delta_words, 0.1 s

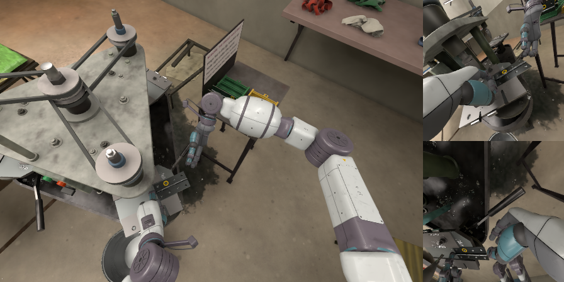R -31 735 296, -30 17 -94, 5 98 16, 17, tips 21 39 153, 30 77 154, 6 76 155. L -138 740 88, -6 99 11, 48 13 -87, 0, tips 45 -96 117, 40 -136 149, 7 -50 80. Base. Camera 1461, 7 88 47, 100 -8 0

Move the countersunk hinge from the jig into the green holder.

R right 4 down 8 near 17 tipnear 7 ccw 1 tipleft 3 close 1t500500500i500500500m500500499 L right 3 away 1 tipaway 0t500501500i500500500m500500500 B500500500
